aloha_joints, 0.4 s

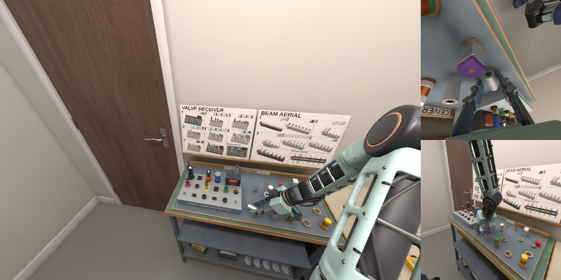R joints 33 38 13 123 53 32 38, 448 -3 43, 19 52 -83, -94 35 0, 42. Torso joints 377. Base. Camera 7 151 714, 82 15 -55, 18 -98 0
[0.581, 0.670, 0.224, 2.152, 0.933, 0.567, 0.667, 0.30, 0.377, 0.000, 0.000, 0.000]

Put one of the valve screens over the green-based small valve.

[0.759, 0.779, 0.287, 2.122, 1.004, 0.693, 0.472, 0.30, 0.377, 0.000, 0.000, 0.000]
